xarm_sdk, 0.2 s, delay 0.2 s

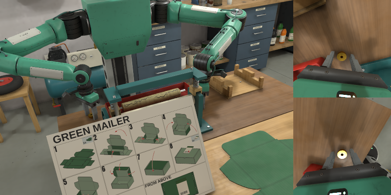R 393 -267 795, 0 -1 -100, -88 -48 0, 50. L 544 232 795, 0 0 -100, 88 -47 0, 52. Base. Camera 1369 -317 1420, -82 28 -51, 36 93 -8
right.set_servo_cartesian([393.4, -267.1, 795.3, -180.0, -0.5, -61.1])
right.set_gripper_position(385)
left.set_servo_cartesian([544.2, 232.2, 795.2, 179.9, 0.1, 61.8])
left.set_gripper_position(400)
base.move(0.0, 0.0, 0.0)

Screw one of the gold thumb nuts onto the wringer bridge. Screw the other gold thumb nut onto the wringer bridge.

right.set_servo_cartesian([393.1, -267.4, 795.6, -180.0, -0.5, -61.1])
right.set_gripper_position(67)
left.set_servo_cartesian([544.0, 233.5, 795.4, 180.2, -0.3, 61.8])
left.set_gripper_position(82)
base.move(0.0, 0.2, 0.0)
